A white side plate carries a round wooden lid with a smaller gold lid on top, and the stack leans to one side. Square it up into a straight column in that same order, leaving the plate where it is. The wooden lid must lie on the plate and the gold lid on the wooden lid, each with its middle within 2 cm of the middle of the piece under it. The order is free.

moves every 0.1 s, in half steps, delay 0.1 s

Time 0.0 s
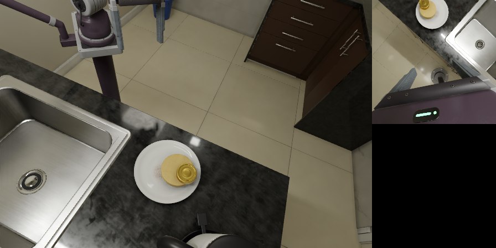C555 R482595382507596475415493449110e429505429

hold
R505500488
R511502469
R521506443497498497500
R531512421491496492500
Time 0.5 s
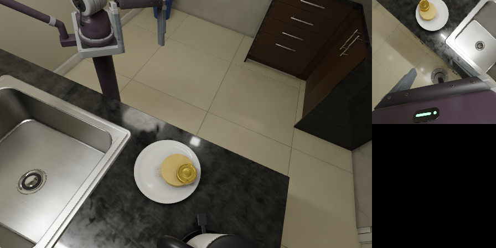C555 R484596375508596474415493448110e433505427

R538520408487494487500
R540526403484492482500
R538530404481490481500
R538534408481490481500
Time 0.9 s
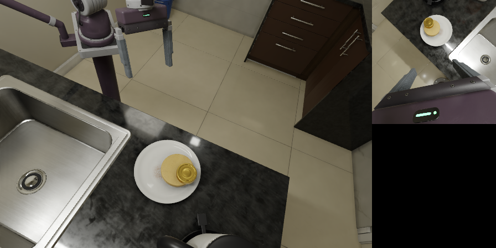C555 R492601356519592466417497444110e445506418

R538540410481490481500
R536542411479490481500
R535542413480490483500
R535542413482492483500
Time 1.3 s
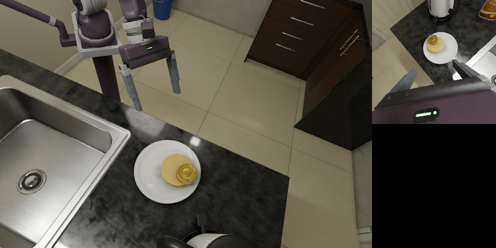C555 R499610337532584457421499439110e458510406

R535544413481492481500
R535546413479492481500
R530542423481492485500e559556435
R526536437483494487500
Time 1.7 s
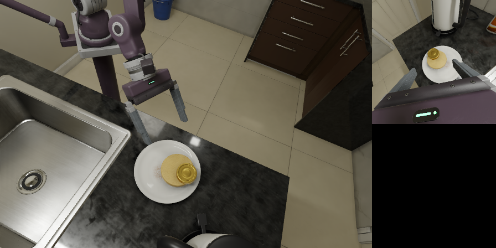C555 R506620320544574450425500434110e472521392

R519526454488496489500
R513516468
R508508480497500497500
R506504492
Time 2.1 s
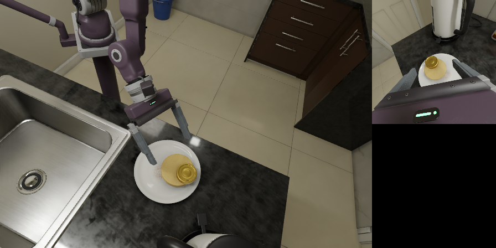C555 R509624312549569447426500433110e476527385

hold
hold
R503502497500500500480
R518512490
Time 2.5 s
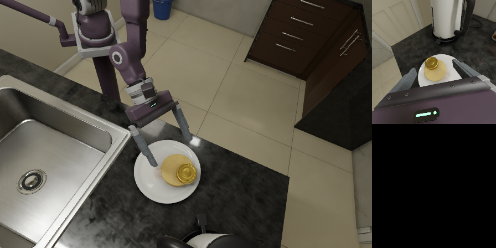C555 R510624312549569447426500433110e477528385

R536526480
R549544469
R552556466
R543558471
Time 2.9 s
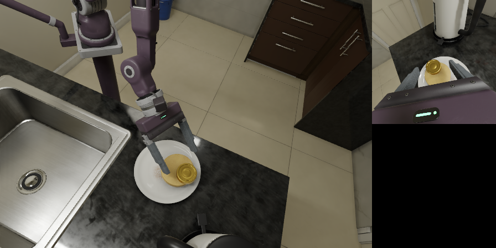C555 R519633306549569447426500433090e484537380

R529548478498498501500
R515532487
R506518494497500499468
R503510497
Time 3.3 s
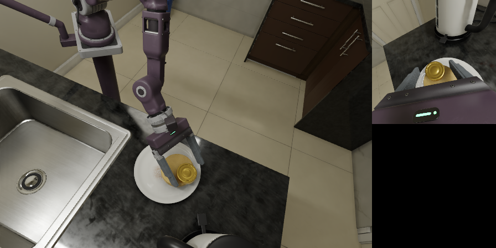C555 R523640303549569447427500432090e489545377

R501504497500500500500
hold
R500500500
hold
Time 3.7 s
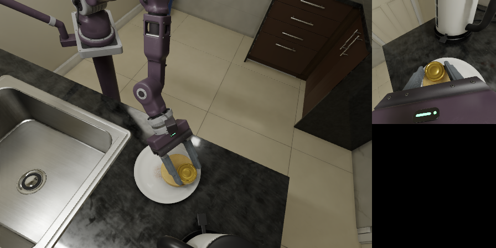C555 R523641302549569446427500432061e489545377

R500500500500500500493
hold
hold
R500490500
R500482500
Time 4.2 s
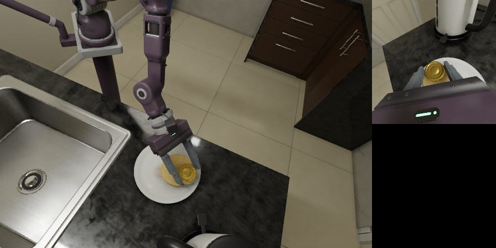C555 R523641302549569446426500432060e489545377

R500484500
hold
hold
hold
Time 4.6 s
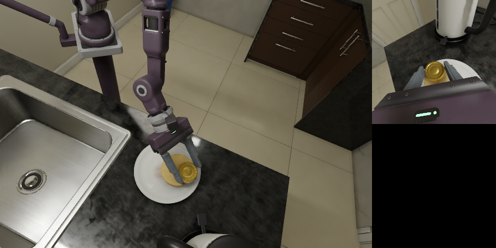C555 R523638302549569447427500432060e488543378

R491500505
R480498511
R475502514
R473506515
R480512511
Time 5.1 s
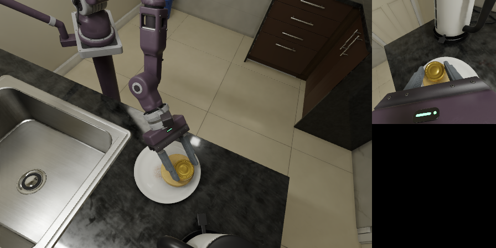C555 R519638305549569446427500432060e487542378

R489514506
R494512502
R498508501502502499540
R500504500502502499540
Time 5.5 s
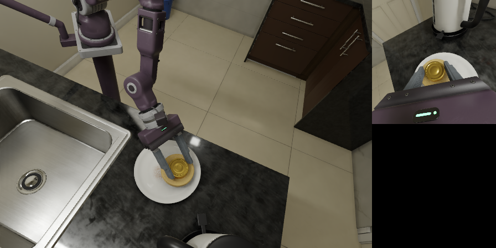C555 R517641306549569446426500432060e487543377

R500502500500500500540
R500502500500498500540
R500500500500500500529
hold
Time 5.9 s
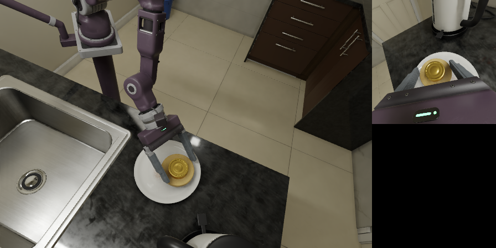C555 R517641306549569447426500432100e487543377

hold
hold
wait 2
R499510503
R495520504
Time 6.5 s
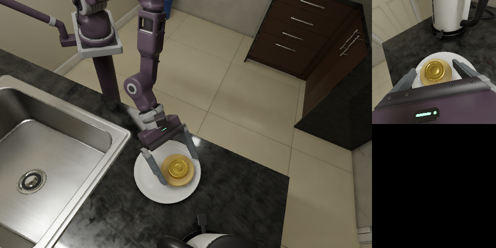C555 R517642306549569446426500433110e488544377

R497518503
R500510500500498500487e513514502
R500506500e512510505
R500504500e507506502
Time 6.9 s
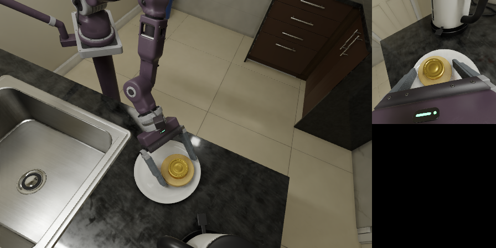C555 R516645306549569447427500432109e490547377

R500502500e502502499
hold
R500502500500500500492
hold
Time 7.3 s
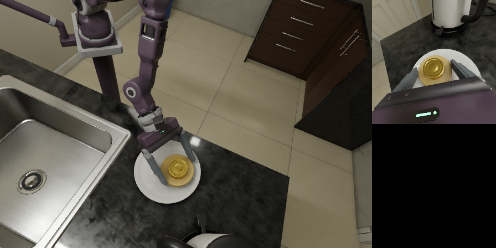C555 R516645306549569447427500432099e490547377

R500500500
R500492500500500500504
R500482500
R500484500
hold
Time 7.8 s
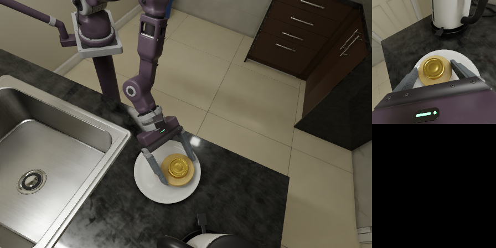C555 R516642306549569447427500432099e489545378

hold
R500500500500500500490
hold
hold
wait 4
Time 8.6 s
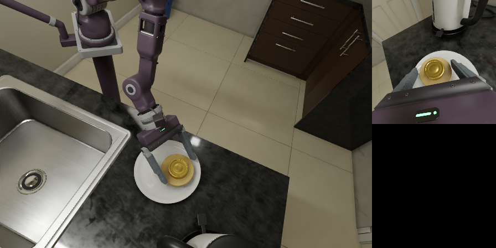C555 R516642306549569447427500432101e489545378

hold
hold
R500500500500500500513
hold
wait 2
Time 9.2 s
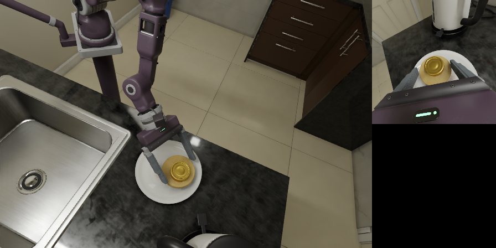C555 R516642306549569447427500432098e489545378

hold
hold
R500502500
R500508500500502500500
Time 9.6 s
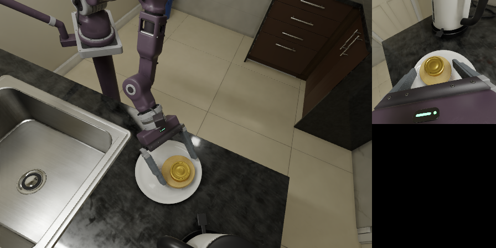C555 R516642306549569447427500432110e489545378

R500512500
R500510500
R500508500498500501487
hold
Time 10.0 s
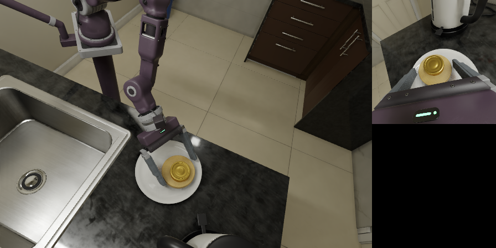C555 R516644306549569446426500433110e491547378

R500504500
hold
R500500500500500500490
R500500500
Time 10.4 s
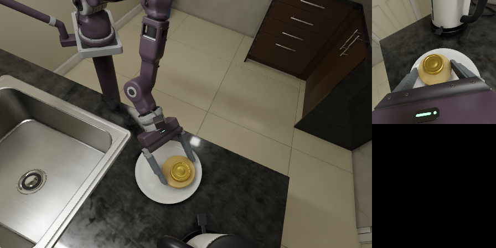C555 R516645306549569446426500433098e491547378

R500496500
R500486500
R500482500
R500488500
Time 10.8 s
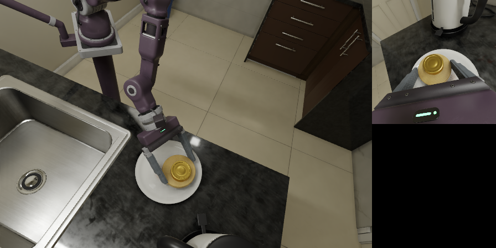C555 R516643307549569446426500433097e490545378

R500496500
hold
hold
R490498503502500499500
R478498505
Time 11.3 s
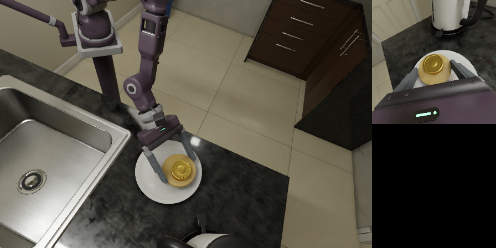C555 R515642307549569446426500433097e490545378

R471502507
R469506508
R478510505
R486514502
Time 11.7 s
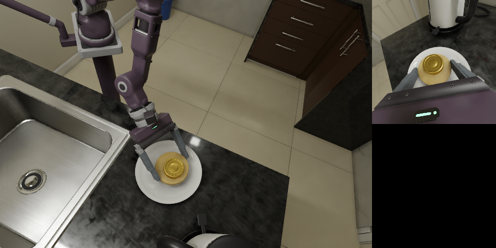C555 R510643308549569447426500433097e488544377

R494512500
R498508501
hold
hold
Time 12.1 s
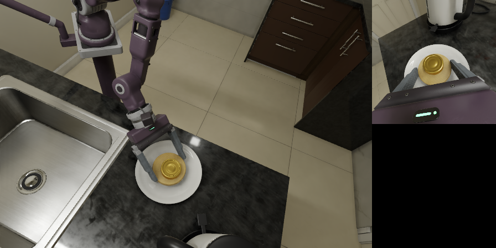C555 R509645308549569447426500433097e488546376

hold
R500500500501500502513
hold
hold
hold
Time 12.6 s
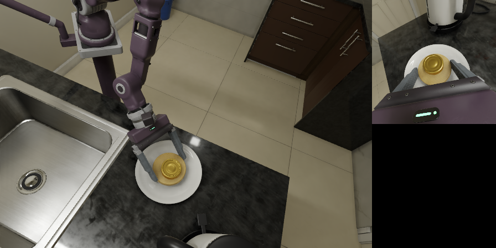C555 R509645308548569447426500433097e488546376

hold
hold
R499490503
R496474506
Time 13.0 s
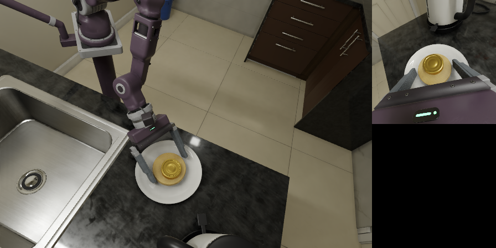C555 R509645308548569447426500433110e488545376

R487452513
R476430524
R467420536503498501500
R460422545505498503500
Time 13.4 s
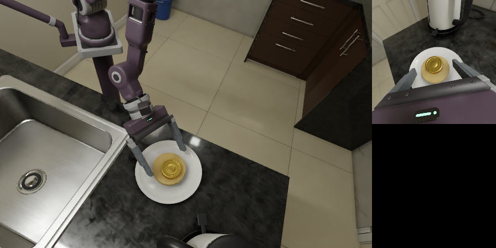C555 R505633312548569447426500433110e481532383

R457432548506500504500
R458446545
R467462536503498503500
R478476524
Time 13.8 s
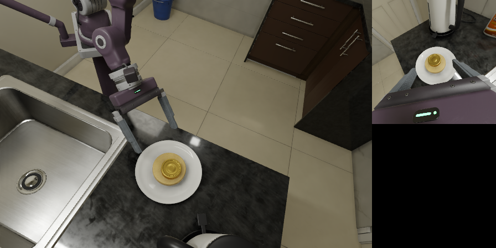C555 R497620322547572449426500433110e470519393

R489488512
hold
hold
hold
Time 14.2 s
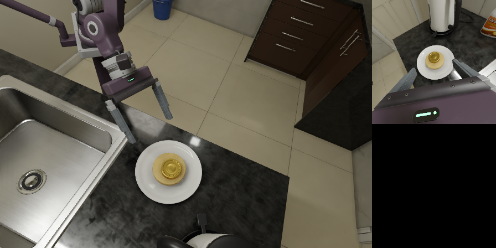C555 R495617324547573450427500432110e467518394

hold
hold
hold
hold
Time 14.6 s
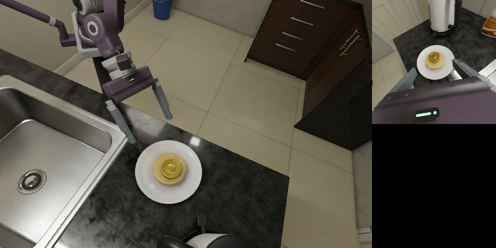C555 R495617324547573450427500432110e467518394

hold
hold
hold
hold
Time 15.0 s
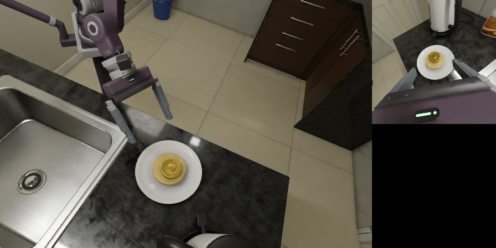C555 R495617324547573450427500432110e467518394

done
